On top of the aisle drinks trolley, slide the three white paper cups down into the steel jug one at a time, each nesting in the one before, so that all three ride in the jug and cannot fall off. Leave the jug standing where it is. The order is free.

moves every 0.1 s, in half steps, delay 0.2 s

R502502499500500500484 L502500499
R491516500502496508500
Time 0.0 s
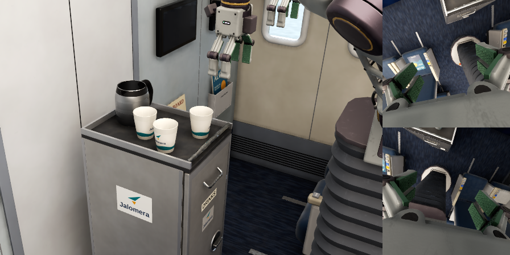C528 R571578568500600500549500587112e650537628 L530588496501600500549500587112e569530403

R471538501506490521500
R453562501510488529500 L504502500
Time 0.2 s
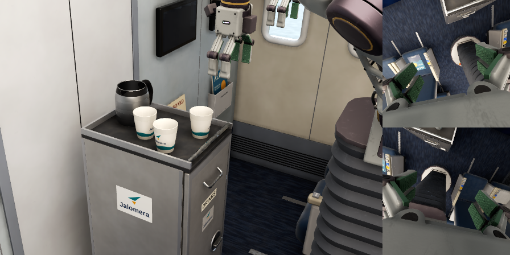C528 R569580568496600501547501588096e650537628 L530588496501600500549500587112e569530403

R440576501510486529500e486516507
R435584499508486530500e482518504
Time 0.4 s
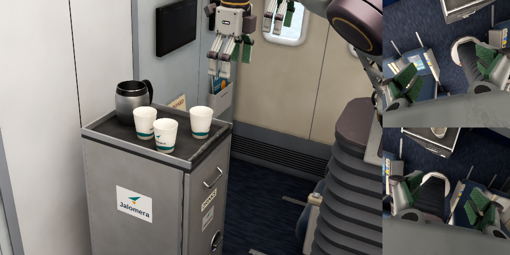C528 R565585568488599504543502590096e650539629 L530588496501600500549500587112e569530403

R435588499509486531500e480522505
R435588499510486533500e479526506
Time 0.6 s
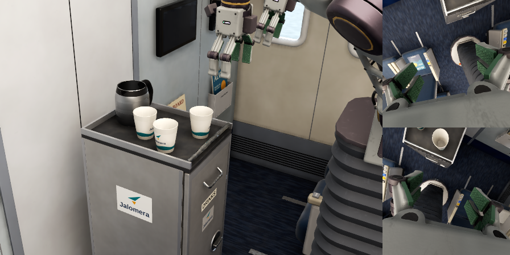C528 R556597568475596507537503593096e648541629 L530588496501600500549500587112e569530403

R437586500510486533500e474528506
R437588500509486531500e470528504
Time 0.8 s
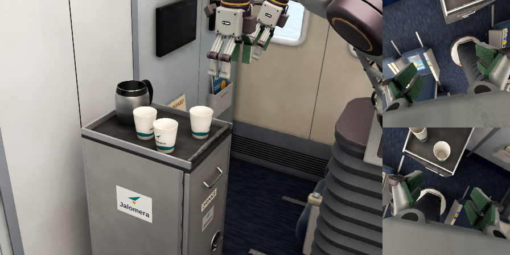C528 R548606568463593509532504595096e645544630 L530588496501600500549500587112e569531403

R437590500509486531500e467528501
R439590499509486531500e466532499
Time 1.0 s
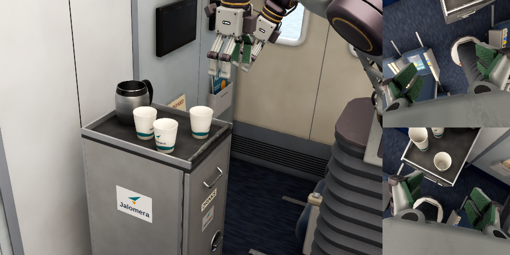C528 R541616569453588510526503596096e642546630 L530588496501600500549500587112e569530403

R442588500509486531500
R451582500509486531500
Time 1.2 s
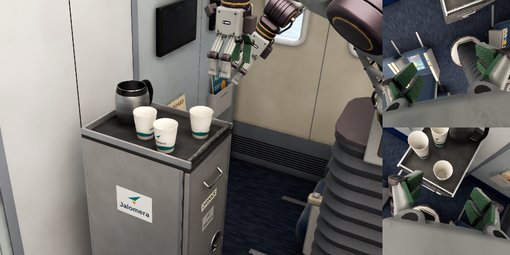C528 R534625569443581510521503598096e638550630 L530588496501600500549500587112e569530403

R460566500509486531500
R472548498507488523500
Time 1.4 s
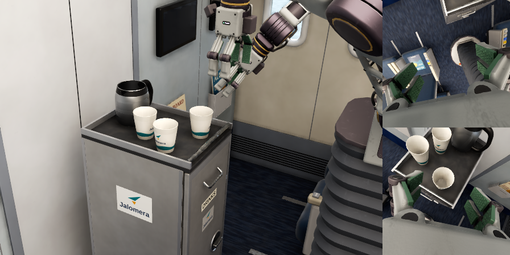C528 R530632569436576510517501599096e634555630 L530588496501600500549500587112e569531403

R489524496502494513500
hold
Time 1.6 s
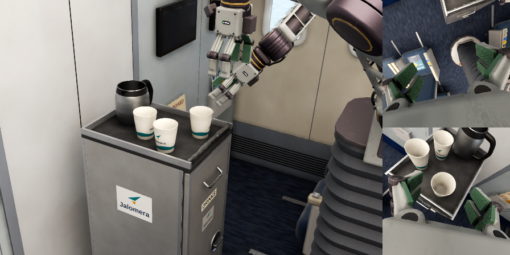C528 R526638569428569509512500599096e631559630 L530588496501600500549500587112e569531403

R503500501501500502500
hold
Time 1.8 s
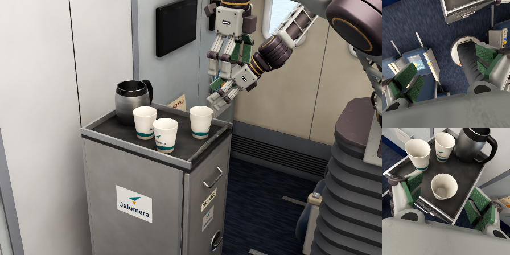C528 R526638568428568508512500599096e631560631 L530588496501600500549500587112e569531403

R494506501
R479516502
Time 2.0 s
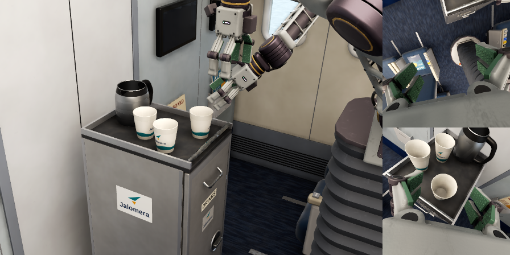C528 R526638569427568509512500599096e631560631 L530588496501600500549500587112e569531403

R466526504
R455536504
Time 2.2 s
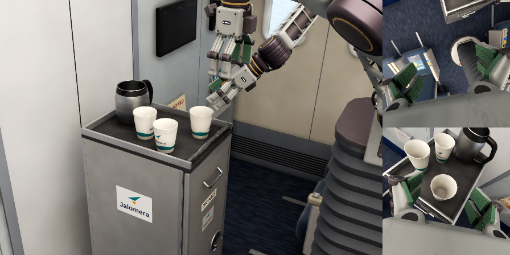C528 R523640569428568509512500599096e630561630 L530588496501600500549500587112e569531403

R457536503
R471530501
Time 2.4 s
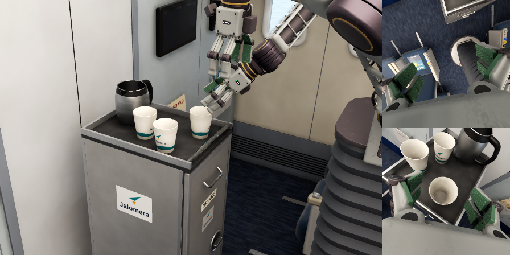C528 R519643569428568509512500599096e626563628 L530588496501600500549500587112e569531403

R486520503
R494512501
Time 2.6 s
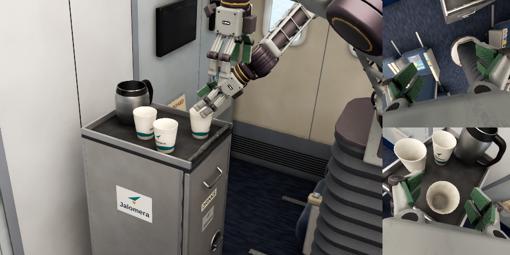C528 R515647570428569509512500599096e623566627 L530588496501600500549500587112e569531403

R498506501
hold
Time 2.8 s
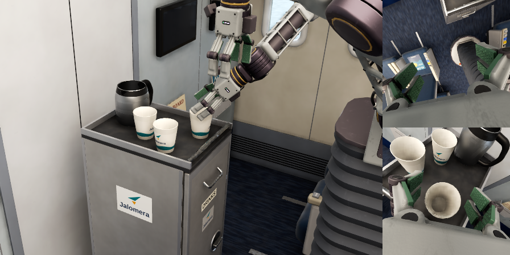C528 R514648570428568509512500599096e622567627 L530588496501600500549500587112e569531403

hold
R504500498500500500477
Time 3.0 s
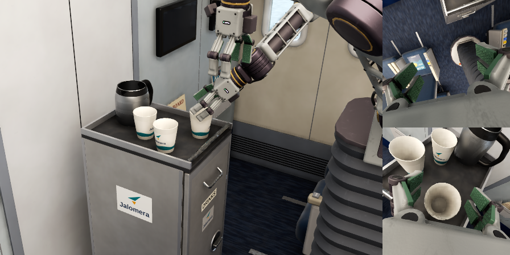C528 R513649570427568509512500599096e622567627 L530588496501600500549500587112e569531403

hold
hold
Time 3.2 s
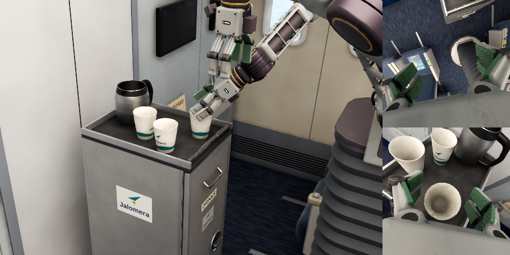C528 R514649570428568509512500599094e622567627 L530588496501600500549500587112e569531403

hold
hold
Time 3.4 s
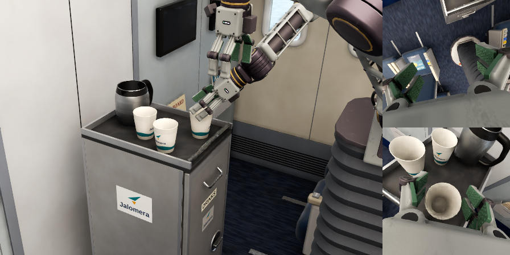C528 R514648570428568509512500599074e622567626 L530588496501600500549500587112e569531403

hold
R503502501
hold
R505502502
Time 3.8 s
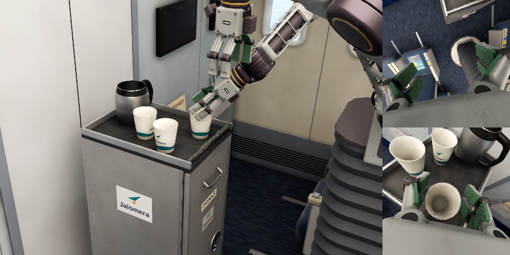C528 R514648570428568509512500599073e622567627 L530588496501600500549500587112e569531403

hold
R503502501
hold
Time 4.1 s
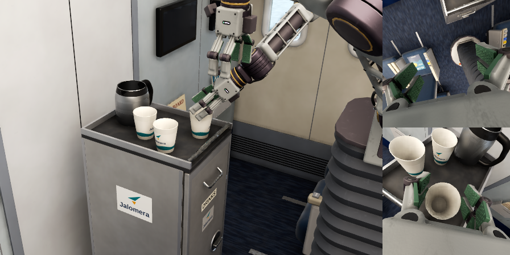C528 R514649570428568509512500599073e623567627 L530588496501600500549500587112e569531403

hold
R496476502e503480496
R489448505e509466496
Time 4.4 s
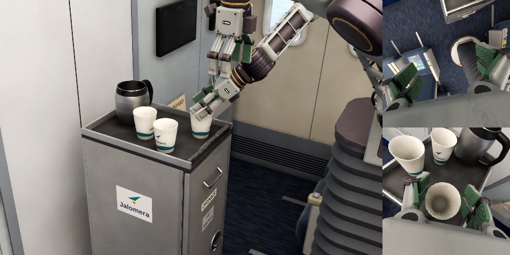C528 R514649570428568509512500599073e622567627 L530588496501600500549500587112e569531403

R474428511e510460493
R462424517e503466487
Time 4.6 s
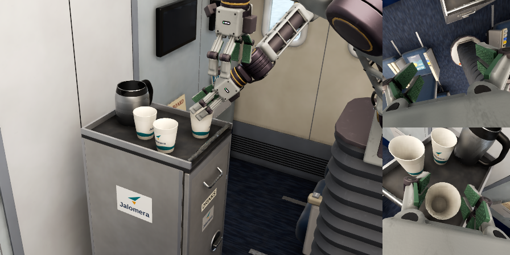C528 R512643571427568509511500599073e623563626 L530588496501600500549500587112e569530403

R446422522e496470482
R437428527e489478479
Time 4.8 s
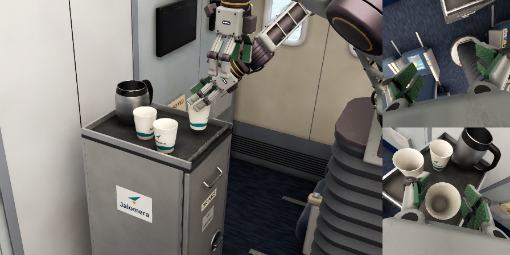C528 R509637572427568509512500599073e624559625 L530588496501600500549500587112e569530403

R433436527e482488478
R429442528e477496476
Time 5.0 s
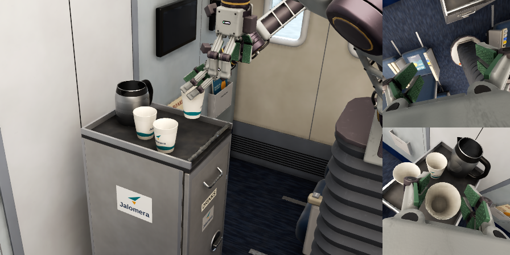C528 R503628574428569509512500599073e623557623 L530588496501600500549500587112e569531403

R426450530e468504471
R421458535
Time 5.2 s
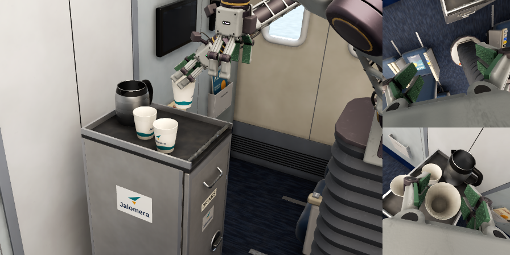C528 R493620578428569509512500599073e620556620 L530588496501600500549500587112e569530403

R419464536
R420474533
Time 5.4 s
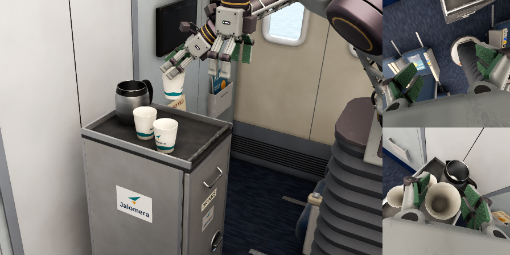C528 R484615582428569509511500599073e616557617 L530588496501600500549500587112e569530403

R426486530
R434496528
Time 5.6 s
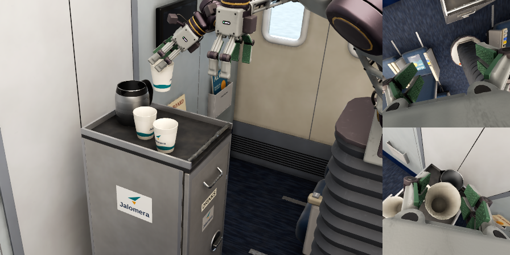C528 R475612586428569508511500599073e611561612 L530588496501600500549500587112e569530403

R440500528
R445504525
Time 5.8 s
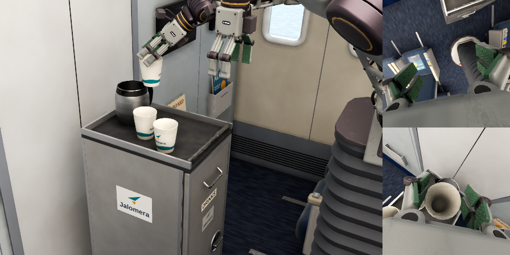C528 R467611589428569508511500599073e606565607 L530588496501600500549500587112e569530403

R453508521
R471510514
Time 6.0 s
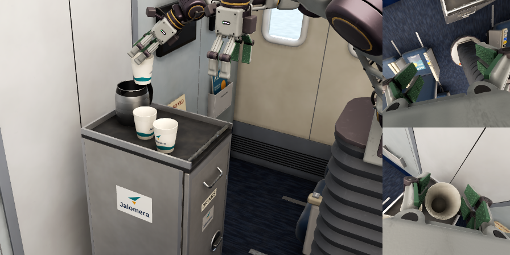C528 R460611591428569508511500599073e602570602 L530588496501600500549500587112e569530403

R492506506
hold
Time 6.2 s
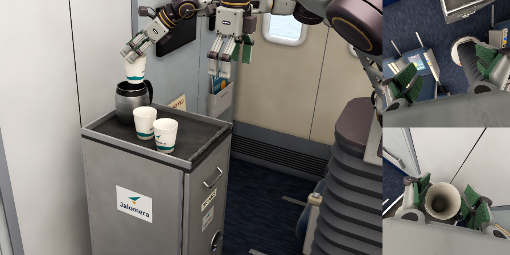C528 R457611593428569508511500599073e599573597 L530588496501600500549500587112e569530403

hold
R504502500
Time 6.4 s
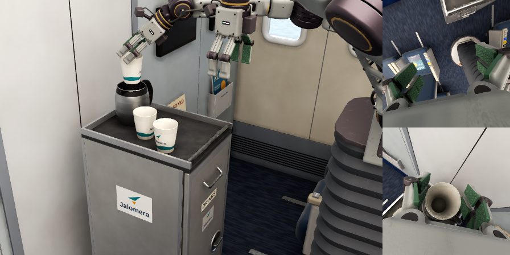C528 R456612593428569508511500599073e598573597 L530588496501600500549500587112e569530403

hold
R502510499
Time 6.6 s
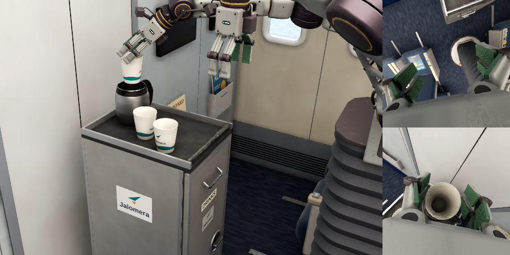C528 R456612593427568509511500599073e598573597 L530588496501600500549500587112e569530403

R501532502
R501556502
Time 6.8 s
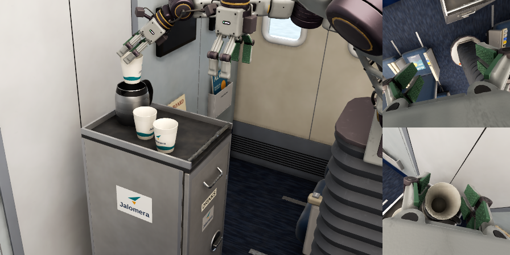C528 R456612593427568509511500599073e598573597 L530588496501600500549500587112e569530403

R501578502
R503582501
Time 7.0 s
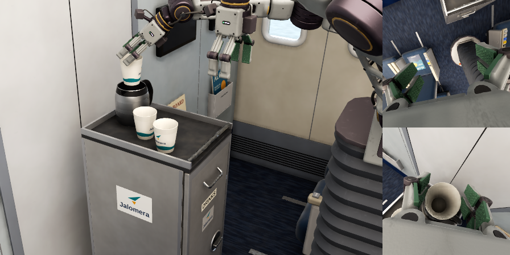C528 R456618593428568509512500599073e598576597 L530588496501600500549500587112e569530403

R504566500
R504542500
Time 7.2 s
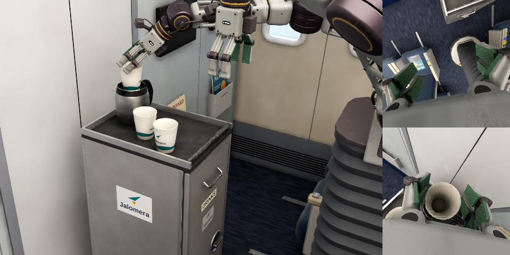C528 R455626593428568509511499599073e597580597 L530588496501600500549500587112e569530403

R504522500
R504512500500500500523
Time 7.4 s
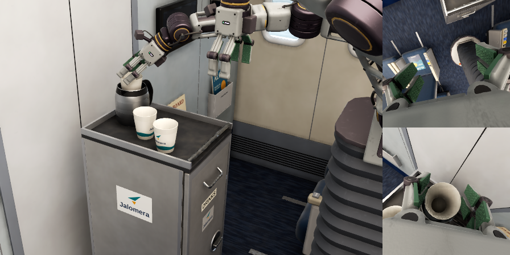C528 R455633593427568509511500599073e597582597 L530588496501600500549500587112e569530403

hold
hold
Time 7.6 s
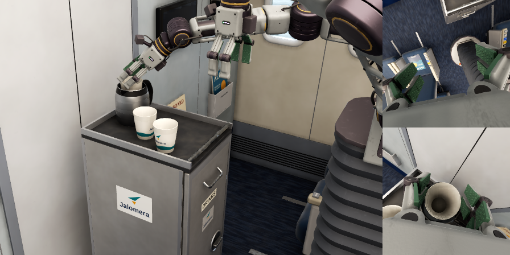C528 R455634593427568509511499599073e597583597 L530588496501600500549500587112e569530403

hold
hold
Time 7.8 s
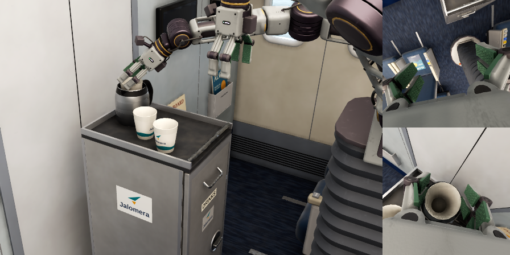C528 R455634593427568509511499599073e597583597 L530588496501600500549500587112e569530403

hold
hold
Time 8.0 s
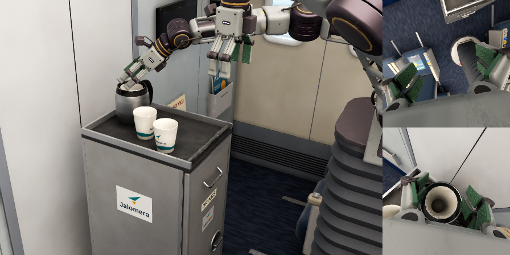C528 R455634593428568509511499599093e597583597 L530588496501600500549500587112e569530403

hold
hold
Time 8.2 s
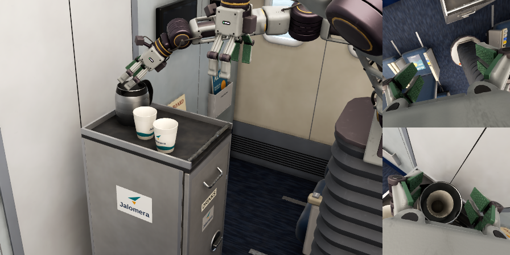C528 R455634593428568509511499599096e597583597 L530588496501600500549500587112e569530403

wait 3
R504500500
R506498499
hold
hold
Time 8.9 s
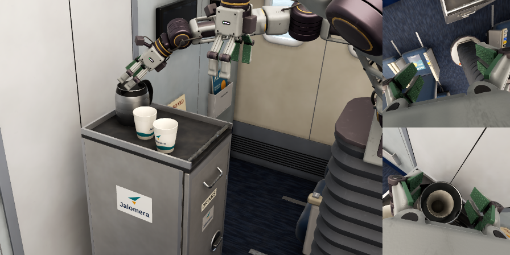C528 R456634593428568509511499599096e597583597 L530588496501600500549500587112e569530403

hold
R520490486
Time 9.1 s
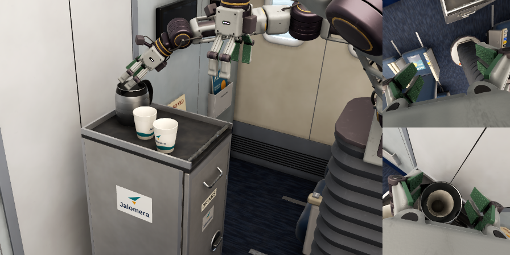C528 R456634593428568509511499599096e597583597 L530588496501600500549500587112e569530403

R538482468
R553482454
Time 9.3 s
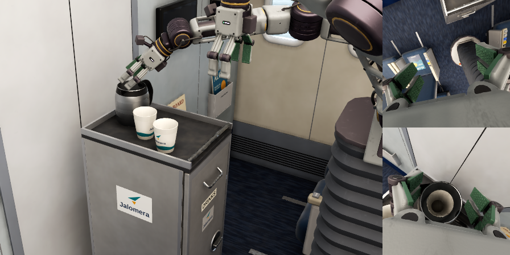C528 R457633592428568509511500599096e598581599 L530588496501600500549500587112e569530403

R560494441e525448528
R562502431e521448516
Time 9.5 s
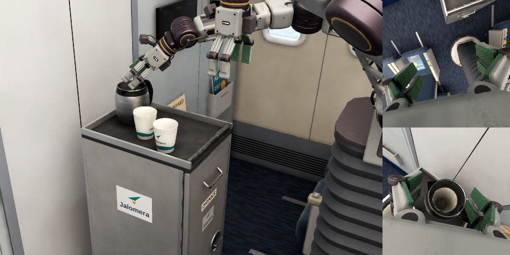C528 R464631585427568509512499599096e601576603 L530588496501600500549500587112e569530403

R564508426
R564510426
